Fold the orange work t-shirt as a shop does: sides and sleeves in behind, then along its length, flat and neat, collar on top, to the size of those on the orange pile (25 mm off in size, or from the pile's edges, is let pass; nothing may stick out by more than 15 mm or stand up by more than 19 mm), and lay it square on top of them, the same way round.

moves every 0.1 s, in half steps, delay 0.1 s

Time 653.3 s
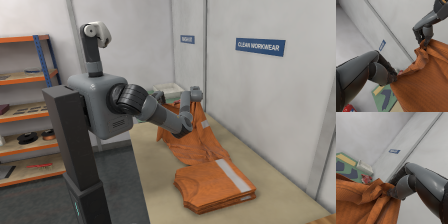C521 R538616604506574567507433574002t515533625i524550625m506552626r487548621e508608471 L484616592528575560468567432000t517462624i524450625m506452625r487453621e376618565

R500500500e506532504 Le512534508
Re506528504 Le512532508
Re505522502 Le509526505
Re503516503 Le506518504
Re503512501 Le506514504
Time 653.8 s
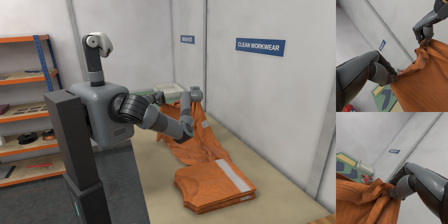C521 R539616604506574567507433574002t515533625i524550625m506552626r487548621e509614472 L484616592528575560468567432000t517462624i524450625m506452625r487453621e379625566

L500502500
L500502500
hold
R499502498
hold
hold
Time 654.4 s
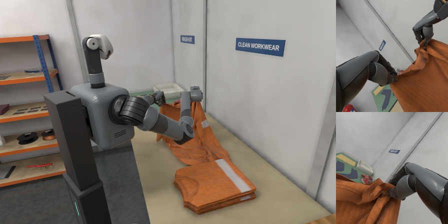C521 R538616604506574567507433574002t515533625i524550625m506552626r487548621e510616472 L484616592528575560468567432000t517462624i524450625m506452625r487453621e379626567

R500500500
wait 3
B500500501
R501500497 L501500497 B500500502
R505500496500502500500 L503500497500502500500 B500500504
R506500493 L505500496 B500500506
R506500493 L507500495 B500500509
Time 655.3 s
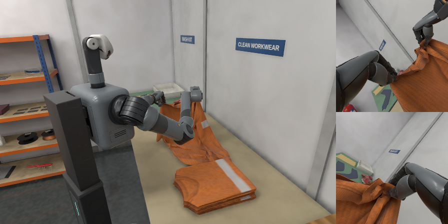C521 R538616604506574567507433574002t515533625i524550625m506552626r487548621e510616472 L484616593528575560468567432000t517462624i524450625m506452625r487453621e379627566

R510500492500502500500 L509498494500502500500 B500500511
R514500486500504500500 L512500493500504500500 B500500512
R519500482499504498500 L515500490500504500500 B500500513
R523500478500504500500 L521498487500504500500 B500500515
R527498476500506500500 L524498486500506500500 B500500517
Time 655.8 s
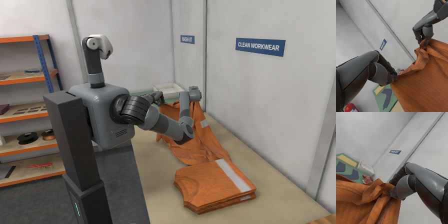C521 R536616606506574567506433574002t515533625i524550625m506552626r487548621e510617474 L482616594527575561469567432000t517462624i524450625m506452625r487453621e378627565

R528500474500506500500 L526500485500506500500 B500500518
R531500470500506500500 L527500482500506500500 B500500519
R533500469500508500500 L531500481500508500500 B500500520
R536498466500508500500 L533500480500508500500 B500500522
R539500463500508500500 L533500480500508500500e525502507 B500500523
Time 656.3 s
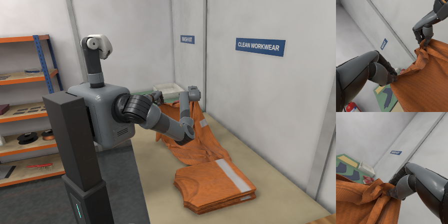C521 R534616608505574567505433574002t515533625i524550625m506552626r487548621e511619475 L480616595526575561470567432000t517462624i524450625m506452625r487453621e376628562

R541500462500508500500 L536498477502510499500e525500507 B500500523
R544500461500510500500 L538500476500510500500e527500502 B500500523
R544498461500510500500 L540498477499510498500e528498500 B500500524
R546500458500508500500 L542500475500510500500e530500499 B500500524
R546500458500508500500 L540498475500510500500e530500501 B500500524
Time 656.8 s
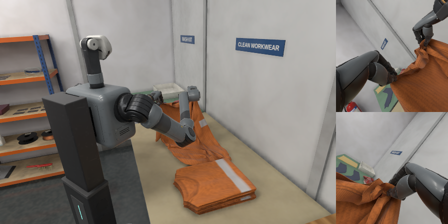C521 R534616608505574567505433574002t515533625i524550625m506552626r487548621e512622476 L480616595527574561471567432000t517461624i524450625m506452625r487453621e376628561

R546500458500510500500 L542498475500510500500e529498501 B500500523
R546500458500510500500 L542500475500510500500 B500500523
R546500458500510500500 L540500475500510500500 B500500523
R544500459500510500500 L540498475500510500500 B500500523
R544500461500510500500 L539498478499510498500 B500500521
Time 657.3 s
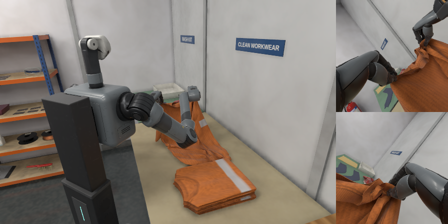C521 R534616608504574567505433574002t515533625i524550625m506552626r487548621e514624476 L480616595526574561470567432000t517461624i524450625m506452625r487453621e375628557

R543500461500508500500 L539500478499508498500 B500500520
R543500461500508500500 L539500478500508500500e525494503 B500500519
R540500465500508500500 L536498477500510500500e522494506 B500500518
R536500466499508498500 L533500480500508500500e520496503 B500500516
R533498469499508498500 L529500482500508500500 B500500514
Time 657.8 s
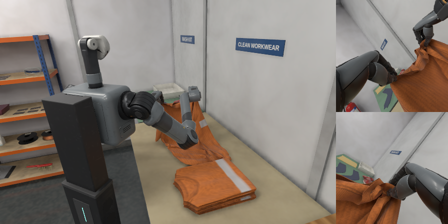C521 R535616607505574567506433574002t515533625i524550625m506552626r487548621e515625475 L481616594527574561470567432000t517461624i524450625m506452625r487453621e375627555

R531498470500506500500 L527500482500508500500 B500500513
R528500474500506500500 L524498484500506500500 B500500511
R525500477500506500500 L523498487500504500500 B500500509
R522500480500504500500 L519500488500504500500 B500500507
R517500483500504500500 L515500490500504500500 B500500506
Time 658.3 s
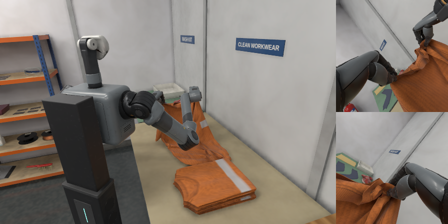C521 R537616605506574567507433574002t515533625i524550625m506552626r487548621e516625473 L483616593528575561469567432000t517461624i524450625m506452625r487453621e377626553

R514500486 L512498493500504500500
R511498489500502500500 L509500494
R510500492 L507500495500502500500
R506500493 L507500495
R505500496500502500500
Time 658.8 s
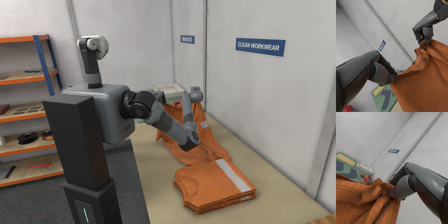C521 R539616604507574567507433574002t515533625i524550625m506552626r487548621e517625472 L484616592529575560468567433000t517461624i524450625m506452625r487453621e378626553

hold
hold
hold
hold
hold
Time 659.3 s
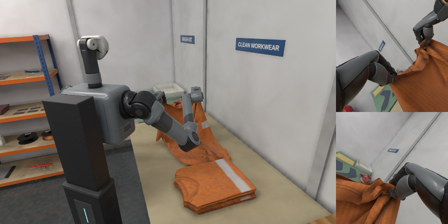C521 R540616603508574567508433574002t515533625i524550625m506552626r487548621e517626471 L485616592529575560468567433000t517461624i524450625m506452625r487453621e378626552

hold
hold
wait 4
Le497488514
Le492460544
L500500500e489436565
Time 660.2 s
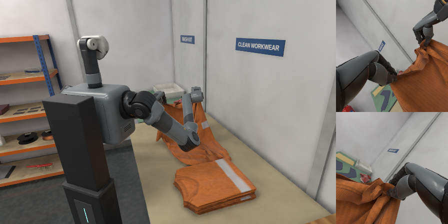C521 R540616603508574567508433574002t515533625i524550625m506552626r487548621e517626471 L485616592529575560468567433000t517461624i524450625m506452625r487453621e378625554

Le492426566
L498502501e495420558
Le499416552
Le503412546
Le509412539
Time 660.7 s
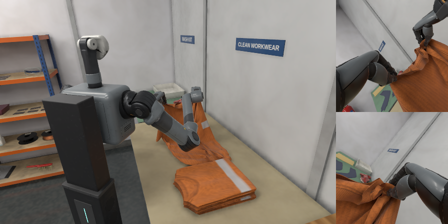C521 R540616603508574567508433574002t515533625i524550625m506552626r487548621e517626471 L485616592529574560468567433000t517461624i524450625m506452625r487453621e376605570

L500500500499500503500e513410532
Le514410524
Le520404518
L497500499e522406511
Le526408505
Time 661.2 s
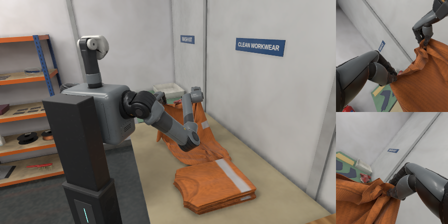C521 R540616603508574567508433574002t515533625i524550625m506552626r487548621e517626472 L485616592529574560468567433000t517461624i524450625m506451625r487453621e381575578

Le532406494
Le532408489
L500498500e534412482
L498500501e539414474
Le543416463
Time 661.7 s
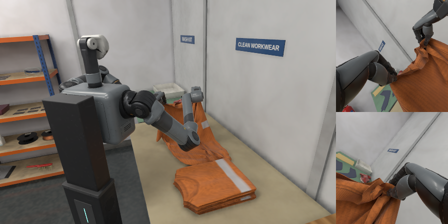C521 R540616603508574567508433574002t515533625i524550625m506552626r487548621e517626471 L485616592529574560468567433000t517461624i524450625m506451625r487453621e391551574

Le547416455
L498498501e548422448
Le549426439
R496500501 L496498501499494503500e544446443
R488498507498496501500 L491498506495482504500e530476467
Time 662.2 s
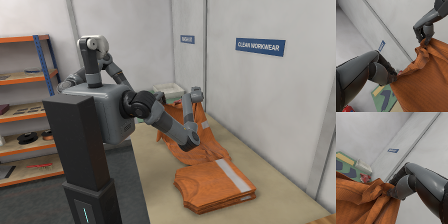C521 R540616603508574567508433574002t515533625i524550625m506552626r487548621e517626471 L485616592530574560468567433000t517461624i524450625m506451625r487453621e401534563

R482500514496494500500 L490500508493472503500e518498486
R486502512496494500500 L492502507491468504500e517508493
R490502508496496501500 L494504507491468504500e517512495
R494500507496498501500 L498500505491470504500
R495502504496496500500 L497500503490470502500
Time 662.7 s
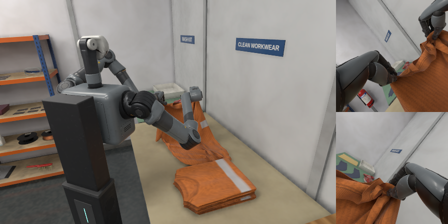C521 R537617605505576565506435576002t515533625i524550625m506552626r487548621e518624474 L483617594513579559483561422000t517461624i524450625m506451625r487453621e407532558

R493502505 L496502506490468502500
R491502506497498499500 L496502506492470501500
R492502507496496500500 L496502506491470499500
R494502507 L496500506491470499500e517516495
R495502504496498501500 L497500508491470499500
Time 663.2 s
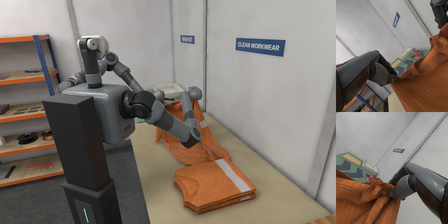C521 R535617607503578562503438578002t515533625i524550625m506552626r487548621e519622475 L481617595496585553506553415000t517461624i524450625m506451625r487453621e411538558

R493502505496496501500 L496502506490468497500
R493500505497496499500 L496502506490468497500
R491500506497496499500 L495500509490470497500
R494502507496498500500 L494502507490470497500
R494502507496498500500 L494502507491470495500e515520494
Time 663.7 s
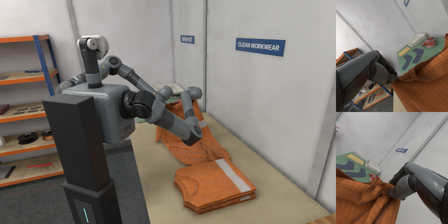C521 R533618609501580559501441580002t515532625i524550625m506552626r487548621e521620477 L479618597483590540535544417000t517461624i524450625m506451625r487453621e416545557

R493502505496496500500 L496502506491470495500e516518491
R495500504 L496500506494474496500
hold
hold
L498498501500500500500
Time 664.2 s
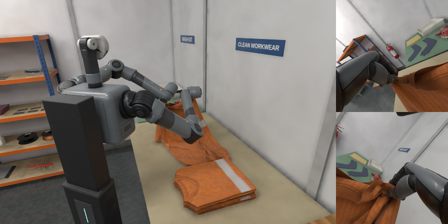C521 R533619610500582557499443582002t515532625i524550625m506552626r487548621e521619479 L478619598479593531552538424000t517461624i524450625m506451625r487453621e418548556

hold
R499500498
hold
hold
hold
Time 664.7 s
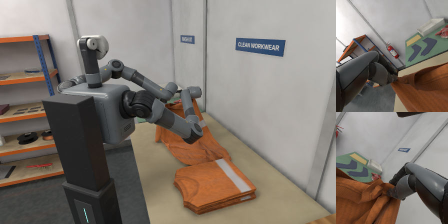C521 R532619610500582557499443582002t515532625i524550625m506552626r487548621e521619478 L478619598479593531552538424000t517461624i524450625m506451625r487453621e418548556

hold
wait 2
R483504500 L484504498500502500500
R466510501500502500500 L467508498500506500500
R458512502 L457510500499508498500
R456510503500502500500 L457510500497508499500
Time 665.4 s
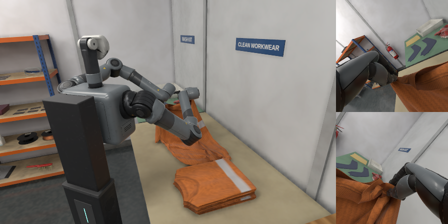C521 R528620610500582557500443582002t515532625i524550625m506552626r487548621e519621478 L474620598480593532550538422000t517461624i524450625m506451625r487453621e415546558

R460510501500504500500 L459512499498508501500
R463512500 L460512497499506503500
R461512500500502500500 L462512498500506500500
R461512500500502500500 L462510498500508500500e471480509
R460510501500504500500 L461510499500508500500
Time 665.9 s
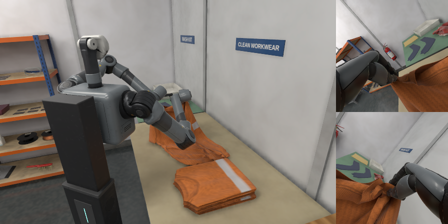C521 R516624610501582557502443582002t515532625i524550625m506552626r487548621e511628480 L462624597483593533543537418000t517461624i524450625m506451625r487453621e405540564

R460510501 L461510499500506500500
R460510501500502500500 L460512497498506501500
R461512500500502500500 L460512497498508501500
R461512500500502500500 L461510499500508500500
R463510500500502500500t504525492 L463510500500506500500
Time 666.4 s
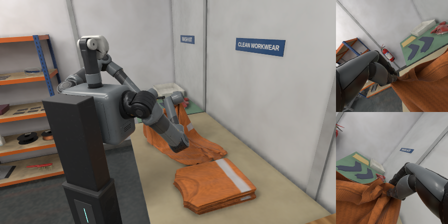C521 R505627611503582557504443582002t515532625i524550625m506552626r487548621e503633481 L452627597485593534537537415000t517461624i524450625m506451625r487453621e396537567

R477506501500502500500 L478506498500504500500
L491502499
R502500499m500490495
hold
Rt504525491
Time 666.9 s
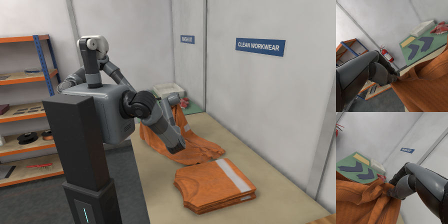C521 R502628611503582557505443582002t515532625i524550625m506552626r487548621e501635481 L449628597486593534536537414000t517461624i524450625m506451625r487453621e394537568

hold
hold
R499498498
hold
hold
hold
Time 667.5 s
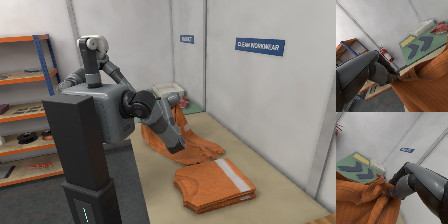C521 R502628611503582557505443582002t515533625i524550625m506552626r487548621e501635481 L449628597486593534536537414000t517461624i524450625m506451625r487453621e394537568

hold
hold
hold
hold
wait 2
R499518507 L498518505500502500500
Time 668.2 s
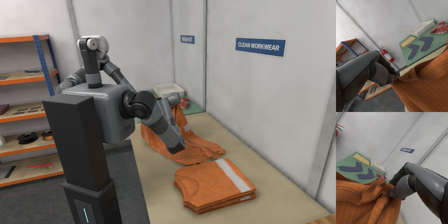C521 R502628611503582557505443582002t515533625i524550625m506552626r487548621e501635481 L449628597486593534536537414000t517461624i524450625m506451625r487453621e394537568

R499536513 L497536510e512518504
R498542516499500498500 L497542514500502500500
R498540516 L498538516500504500500
R499532513 L498534512500504500500
R498524512 L498526512500504500500
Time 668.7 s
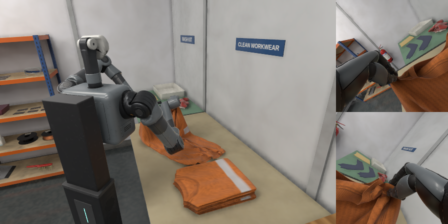C521 R502636614504582557505443582002t515533625i524550625m506552626r487548621e498636482 L448636600486593535534537414000t517461624i524450625m506451625r487453621e396541569

R503518512 L502518510500506500500
R507516512 L507514512502508499500e495520509
R512512514 L512514514502508499500e490528513
R517512517 L517512517503510501500e489536515
R525510518502500499500 L522510517504512500500e492532512
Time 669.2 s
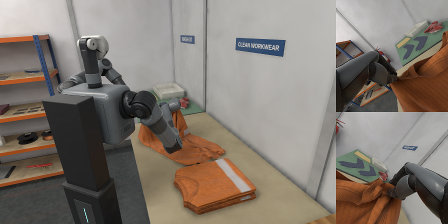C521 R503641617504582557504443582002t515533625i524550625m506552626r487548621e497635484 L450642603488592536529538412000t517461624i524450625m506451625r487453621e396547571

R530510516 L527510519504514500500e502526506
R535510516503498501500 L535510518505516502500e511520500
R540508519 L540510519507518501500e510528503
R547508520502498499500 L545508521508520499500e506534504
R549506521504498499500 L546506523508520499500
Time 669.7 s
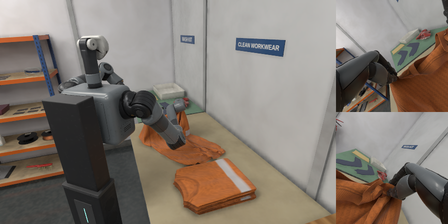C521 R512644622503581558504442581002t515533625i524550625m506552626r487548621e502631488 L458644609492590542516543411000t517461624i524450625m506451625r487453621e396555573

R552504522 L550506523509522501500
R556502521503498501500 L556504523511524500500
R560502521503498501500 L561504523510526498500e510528498
R559502519504498500500 L556502523510526498500e503530501
R536500514 L534502514506516500500e502518499
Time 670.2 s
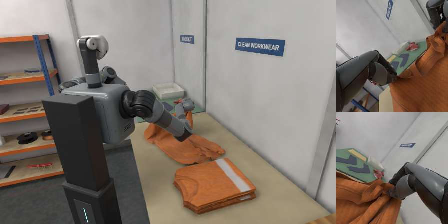C521 R527646628502580561503439580002t515533625i524550625m506552626r487548621e511622493 L473646616501586550498550414000t516461624i524451625m506451625r487453621e400562572

R512498504e510486504
hold
hold
hold
hold
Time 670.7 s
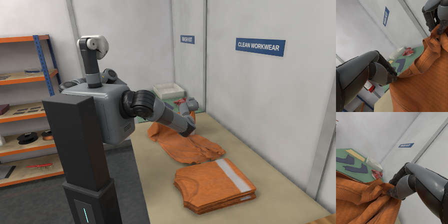C521 R532645630502579562502438579002t515533625i524550625m506552626r487548621e515618495 L478646617505585553492553416000t516461624i524451625m506451625r487453621e401564571

R501502502
hold
hold
hold
R500500500
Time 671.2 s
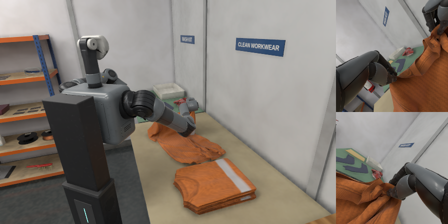C521 R532646630502579562502438579002t515533625i524550625m506552626r487548621e515618495 L478646618505585553492553416000t516461624i524451625m506451625r487453621e401564572

hold
hold
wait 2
R501498497 L502500499 B500500502
R507500495 L506500498500502500500 B500500505
R509500494500502500500 L507500497 B500500508
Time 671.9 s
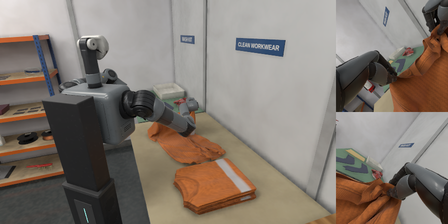C521 R532646630502579562502438579002t515533625i524550625m506552626r487548621e515618495 L478646618505585553492553416000t516461624i524451625m506451625r487453621e401564571

R510500492 L509498496500502500500 B500500511
R514500488500502500500 L512498493500502500500 B500500514
R521498483499504498500 L518500491500504500500 B500500517
R527498481500506500500 L525500488500506500500 B500500519
R532500477500506500500 L531498485501506497500 B500500520
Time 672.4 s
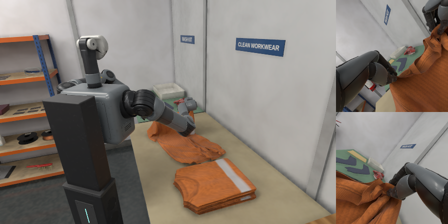C521 R528646633501579562500438579002t515533625i524550625m506552626r487548621e515619497 L474646619503585553493553415000t516461624i524451625m506451625r487453621e398565570

R538500472500506500500 L536498483501506497500 B500500521
R543500468500508500500 L540500482500508500500 B500500522
R547500466500508500500 L542500481500510500500 B500500523
R547500466500508500500 L542498481500508500500e525504488 B500500522
R547498466500508500500 L542500481500508500500e529502486 B500500521
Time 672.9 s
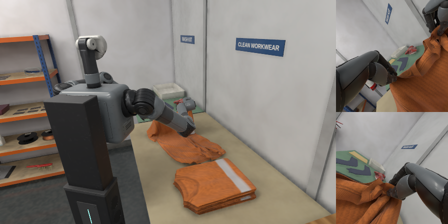C521 R526646634499579561499439579002t515533625i524550625m506552626r487548621e515620498 L472646620503585553495553415000t516461624i524451625m506451625r487453621e394568566

R547500466500508500500 L544500480500510500500 B500500520
R549500465500508500500 L543498483500508500500 B500500519
R544500469500508500500 L540498482500508500500 B500500517
R540500471500508500500 L536500483500508500500 B500500514
R537500474500506500500 L533500485500506500500 B500500511
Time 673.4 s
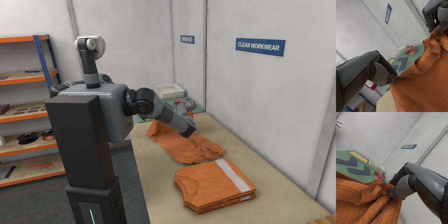C521 R527646634500579561500439579002t515533625i524550625m506552626r487548621e516621498 L473646620503585553494553415000t516461624i524451625m506451625r487453621e394569562

R532500477500504500500 L529500486500506500500e520502490 B500500508
R527500481500504500500 L524498490502506499500 B500500505
R522498485500504500500 L520498490
R516500485 L514500492500502500500
R510498487500502500500 L510500492 B502500500
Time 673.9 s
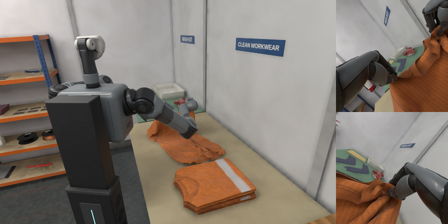C521 R531646631501579561501439579002t515533625i524550625m506552626r487548621e518621495 L477646618505585553492553416000t516461624i524451625m506451625r487453621e396571559

R508500488 L506500489500502500500 B503500500
R503502490 L503500490 B504500500
R498500490 L498500490 B506500499
R497498486 L497498486 B507500499
R498500484 L497500486 B508500500
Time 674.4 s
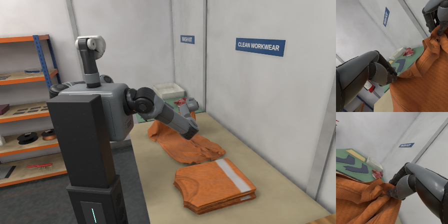C521 R532646630501579561502438579002t515533625i524550625m506552626r487548621e518622494 L478646618505585553492553416000t516461624i524451625m506451625r487453621e396571561

R497500482 L498500484 B509500500
R497500482 L496500480 B510500500
R496500480 L496500478e500490500 B510500500
R497500477 L496500478e499488498 B511500500
R496500474 L496500474e502492499 B513500500
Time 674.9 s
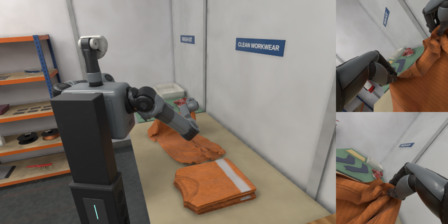C521 R532646630501579561502439579002t515533625i524550625m506552626r487548621e519623494 L477646618505585553492553416000t516461624i524451625m506451625r487453621e397569566

R496500474 L495500472 B514500500
R496500474 L494500474 B514500500
R495500472 L495500472 B515500500
R494500468 L494498470 B516500500
R494500468 L494500470 B516500500
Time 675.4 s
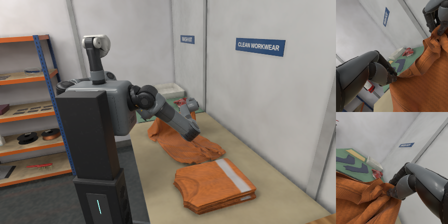C521 R532646630501579561502439579002t515533625i524550625m506552626r487548621e520624494 L478646617505585553492553416000t516461624i524451625m506451625r487453621e398568574

R496500469 L494500470 B516500500
R495500467 L495500465e504494499 B516500500
R495500467 L495500465e506492498 B517500500
R495500467500502500500 L495500465e504496499 B517500500
R494500468 L494500468e501498502 B517500500
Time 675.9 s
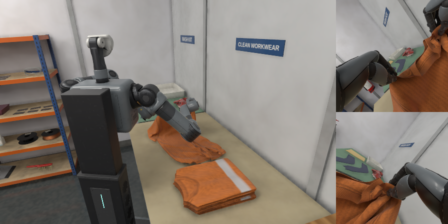C521 R532646630501579561502439579002t515533625i524550625m506552626r487548621e521626494 L478646617505585553492553416000t516461624i524451625m506451625r487453621e400567584

R494500468 L494500468e504496499 B517500500
R494500468 L494500468 B517500500
R495500467 L495500467 B516500500
R495500467 L495500467 B516500500
R494500470 L494500468 B516500500
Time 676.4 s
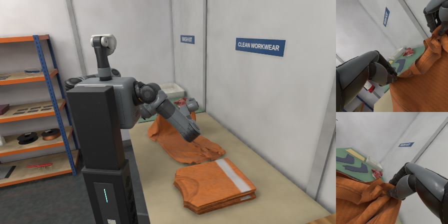C521 R532646630502579561503439579002t515533625i524550625m506552626r487548621e521626494 L478646618505585553492553416000t516461624i524451625m506451625r487453621e402567591

R494500470 L494500470 B515500500
R495500472 L495500472 B514500500
R495498472 L496500474 B514500500
R496500474 L496500474e507498497 B513500500
R497500477 L497500475e509496496 B512500500
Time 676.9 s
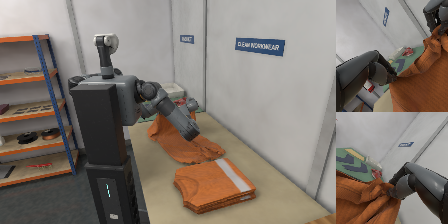C521 R532646630502579561502439579002t515533625i524550625m506552626r487548621e521624494 L478646618505585553492553416000t516461624i524451625m506451625r487453621e404567600

R497500477 L496500478 B511500500
R496500478 L496498480 B511500500
R495500483 L496500480 B510500500
R496500484 L496500484 B508500500
R498500486 L497500486 B507500500
